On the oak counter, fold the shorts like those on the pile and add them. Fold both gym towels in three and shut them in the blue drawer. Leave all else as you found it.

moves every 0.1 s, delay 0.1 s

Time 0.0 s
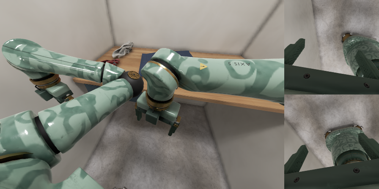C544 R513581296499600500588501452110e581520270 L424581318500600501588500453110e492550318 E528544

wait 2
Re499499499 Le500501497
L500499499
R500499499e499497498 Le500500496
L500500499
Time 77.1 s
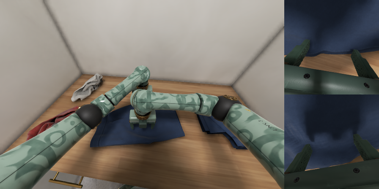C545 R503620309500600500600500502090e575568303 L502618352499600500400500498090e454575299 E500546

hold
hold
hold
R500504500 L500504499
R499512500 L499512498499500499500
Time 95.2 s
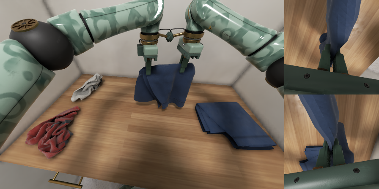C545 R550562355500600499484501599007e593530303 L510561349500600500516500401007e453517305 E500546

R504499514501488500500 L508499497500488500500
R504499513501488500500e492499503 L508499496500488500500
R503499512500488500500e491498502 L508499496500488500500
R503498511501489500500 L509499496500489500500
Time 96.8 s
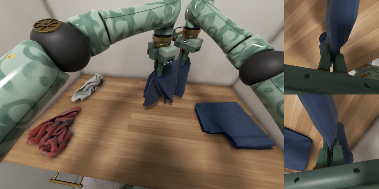C545 R554563369500600500444500583007e581532307 L520562347500600499556500417007e463517303 E500546

hold
hold
hold
hold
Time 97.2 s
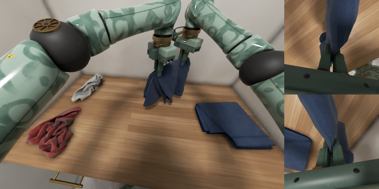C545 R554563369500600500445500583007e581532307 L520562347500600499556500417007e463517303 E500546

hold
hold
hold
hold
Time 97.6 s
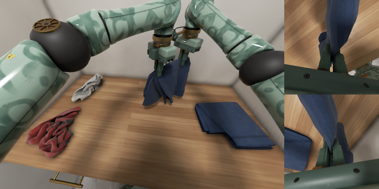C545 R554563369500600500445500583007e581532307 L520562347500600499556500417007e463517303 E500546

hold
hold
hold
hold
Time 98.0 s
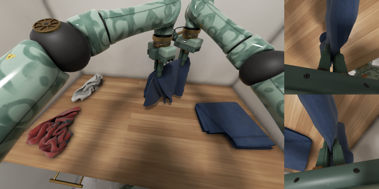C545 R554563369500600500445500583007e581532307 L520562347500600499556500417007e463517303 E500546

hold
hold
hold
hold
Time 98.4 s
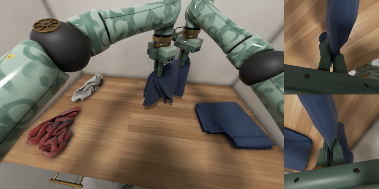C545 R554563369500600500445500583007e581532307 L520562347500600499556500417007e463517303 E500546

hold
hold
hold
hold
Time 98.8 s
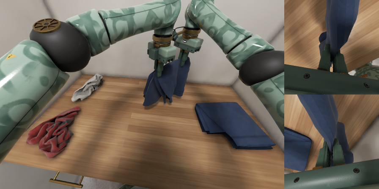C545 R554563369500600500445500583007e581532307 L520562347500600499556500417007e463517303 E500546

hold
hold
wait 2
B499499497
B494497489
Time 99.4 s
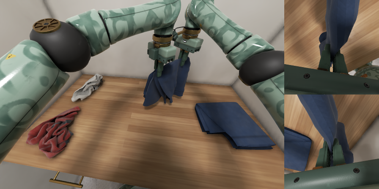C545 R554563369500600500445500583007e581532307 L520562347500600499556500417007e463517303 E500546

B487494475
B479491461
B473488448
B467486438
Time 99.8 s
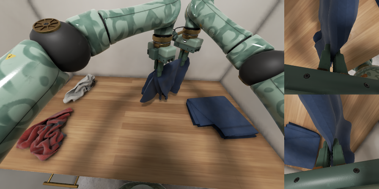C545 R554563369501600500445501583007e581532307 L520562347500600499556499417007e464517303 E500546

B463485431
B460484426
B459483424
B459483424
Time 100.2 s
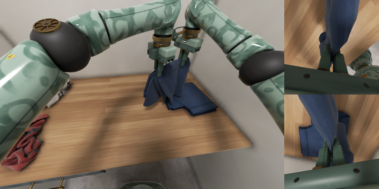C545 R554563369500600500444500583007e581532307 L520562347500600499556500417007e463517303 E500546

B461484427
B465485433
R498498499500500500500 B470487442
B475489453
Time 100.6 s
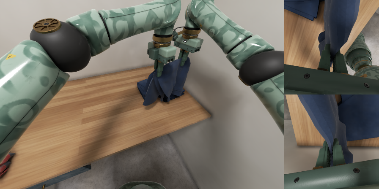C545 R554563369500600500444500583007e581532307 L520562347499600500556500417007e463517303 E500546

B482492466
B489495480
hold
hold
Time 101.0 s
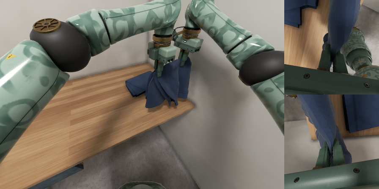C545 R553563369500600500444500583007e581532307 L520562347499600500556500417007e463517303 E500546

hold
hold
hold
hold
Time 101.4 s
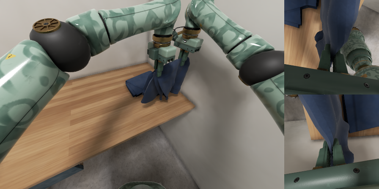C545 R554563369500600500444500583007e581532307 L520562347500600500556500417007e463517303 E500546

hold
hold
hold
hold
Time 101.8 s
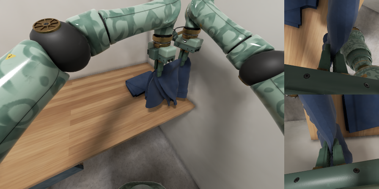C545 R554563369500600500444500583007e581532307 L520562347500600499556500417007e463517303 E500546

hold
hold
hold
hold
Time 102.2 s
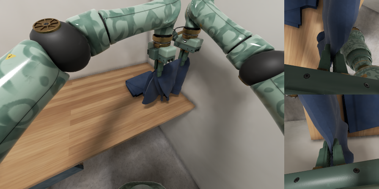C545 R554563369500600500444500583007e581532307 L520562347500600499556500417007e463517303 E500546

hold
hold
hold
hold
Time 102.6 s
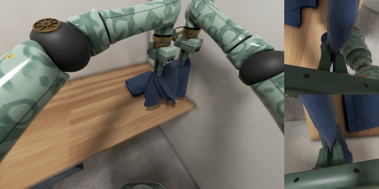C545 R554563369500600500444500583007e581532307 L520562347500600499556500417007e463517303 E500546

hold
hold
hold
hold
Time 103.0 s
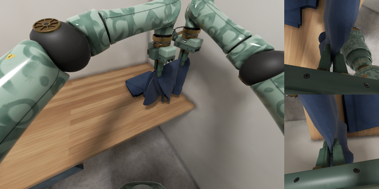C545 R554563369500600500444500583007e581532307 L520562347500600499556500417007e463517303 E500546

hold
hold
hold
hold
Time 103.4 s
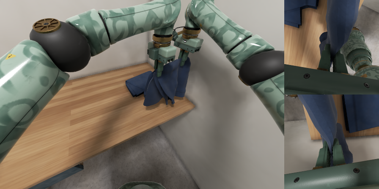C545 R554563369500600500444500583007e581532307 L520562347500600499556500417007e463517303 E500546

hold
hold
hold
hold
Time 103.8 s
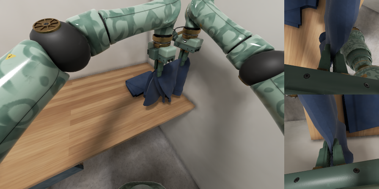C545 R554563369500600500444500583007e581532307 L520562347500600499556500417007e463517303 E500546

hold
hold
hold
hold
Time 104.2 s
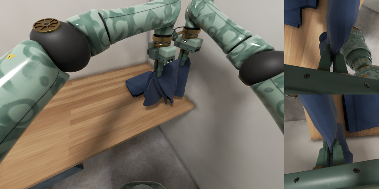C545 R554563369500600500444500583007e581532307 L520562347500600499556500417007e463517303 E500546

hold
hold
hold
hold
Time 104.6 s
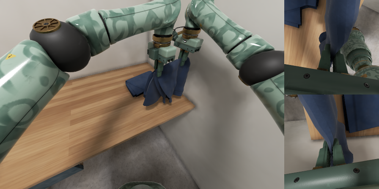C545 R554563369500600500444500583007e581532307 L520562347500600499556500417007e463517303 E500546

hold
hold
R499503500501500501500 L499504500501500500500
R499508501502500501500 L499509500502500501500
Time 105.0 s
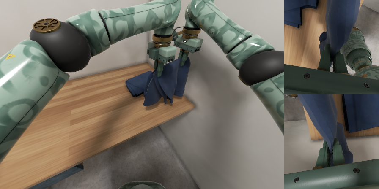C545 R554563369500600500444500583007e581532307 L520562347500600500556500417007e463517303 E500546

R499511503502500501500 L498512501502500501500
R498512503502500501500 L498512502502500501500
R496512504503500502500 L497512503503501502500
R497512505503500502500 L496512503503501502500
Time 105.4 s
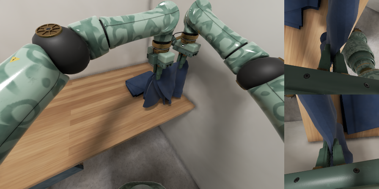C545 R553569371498600503444496583007e583537307 L519568348498600503556504417007e462520304 E500546

R496512506504500503500 L495513505504500502500
R494513508505500503500 L494514507505500503500
R493513511506501504500 L493515509505500504500
R491513512506500504500 L491514512506500504500
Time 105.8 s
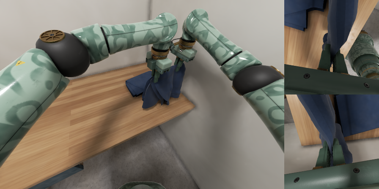C545 R550575375493599510444488582007e583543307 L517574351494599509556511418007e460523305 E500546

R490514513507500504500 L490515514507500504500
R490515514507500504500 L489516514507500505500
R490516514507500505500 L490516514506500505500
R490517514507500505500 L490517513506500504500
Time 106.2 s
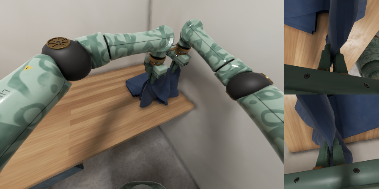C545 R546582381487597518445478581007e581548307 L512581358487597518555522419007e460526306 E500546

R491517514506501504500 L490518513506500504500
R491518513506501504500 L490518513507500504500
R491517512507500504500 L491519512506501504500
R492517511506500504500 L492518510506501504500
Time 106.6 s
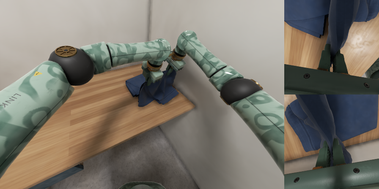C545 R542590386482595527447468578007e579554306 L509589363482595527553532421007e460531307 E500546

R493517510505500503500 L493517509505500503500
R495517508505500503500 L494517508505500503500
R496516507504500503500 L495517506504500502500
R497515505503500502500 L496516505503500502500
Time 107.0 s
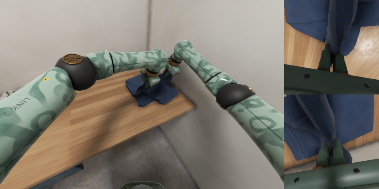C545 R540597390478592532448461576007e578558306 L506596367478592533551539424007e460535307 E500546

R496514505503500501500 L496514504503500502500
R497514504503500501500 L497514503503500502500e504505499
R498513503503501502500 L498513502
R498512503 L498512502502500501500
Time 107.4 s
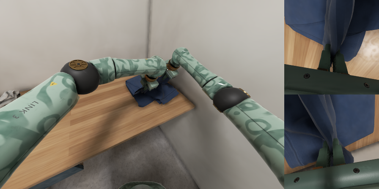C545 R538604392476590536449457575007e577561305 L505603369476590536551543425007e461539307 E500546

R498511502502500501500 L498512502502500502500
R498510502502500501500 L498511502
R500506501 L499506501501500501500
hold
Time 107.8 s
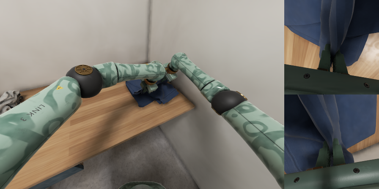C545 R538608393475589537450455574007e576563304 L504607370475589537550545426007e462542306 E500546

hold
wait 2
B502501500
B505503500
B507504500
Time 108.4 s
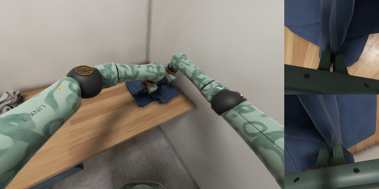C545 R538608393475589537450455574007e576563305 L504607370475589537550545426007e462542307 E500546

B509506500
B512507500
B514508500
B516509500
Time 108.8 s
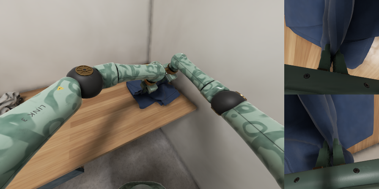C545 R538608393475589537450455574007e575563305 L504607370475589537550545426007e462542307 E500546

B517510500
B518511500
B519511500
B521512500
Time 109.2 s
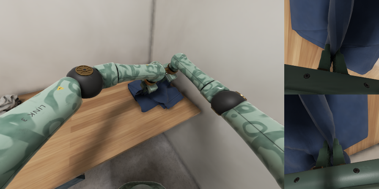C545 R538608393475589537450455574007e575563305 L504607370475589537550545426007e462542308 E500546

B521512500
B522513500
B521513500
B521513500
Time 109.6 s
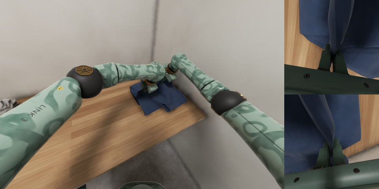C545 R538609393475589537450455574007e576563304 L504607370475589537550545426007e462542306 E500546

B520512500
B520511500
B519511500
B517510500
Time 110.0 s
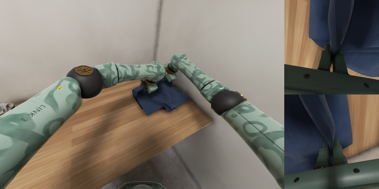C545 R538608393475589537450455574007e576563304 L504607370475589537550545426007e462542306 E500546

B515509500
B513508501
B512507500
B510506500
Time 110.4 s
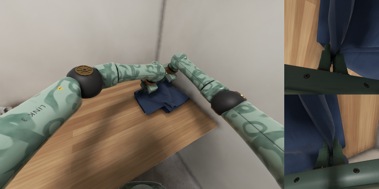C545 R538608393475589537450455574007e575563305 L504607370475589537550545426007e462542307 E500546

L500499499 B507504500
B504503500
hold
hold
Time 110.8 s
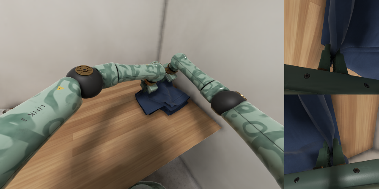C545 R538608393475589537450455574007e576563304 L504607370475589537550545426007e462542306 E500546

hold
hold
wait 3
R499501501 L499502501
R497504503501500501500 L497504503501500501500
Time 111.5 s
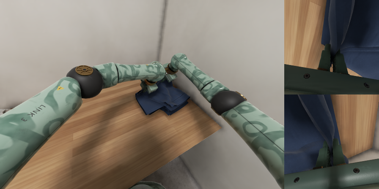C545 R538608393475589537450455574007e576563304 L504607370475589537550545426007e462542306 E500546

R496507505502500501500 L496507505502500501500
R495509506503500502500 L496509506503500501500
R495509506503500502500 L496510506503500501500
R496509506503500502500 L495510505502500502500
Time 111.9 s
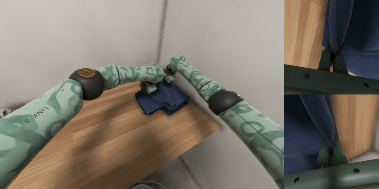C545 R536611395474588539451453573007e573564305 L503610372474588539549547427007e463544306 E500546

R496508506503500501500 L496508504
R497507504 L497506504502500501500
R498503502 L498504502
hold
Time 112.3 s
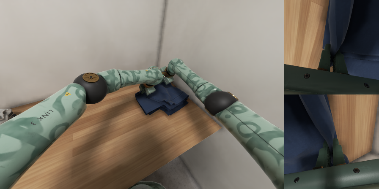C545 R535616397472587541451450572007e570564305 L501614374472587541549550428007e464547305 E500546

hold
hold
R499499501501500501538 L499499501500500500538
R497497505502500502500 L496497504502500501500
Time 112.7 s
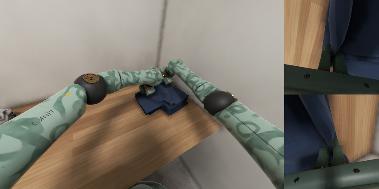C545 R535616397472586542451450572025e570564305 L501614375472587541549550428024e464547305 E500546

R495495508503500502500 L495495507503500502500
R496496506 L496496505502500502500
hold
R500499500
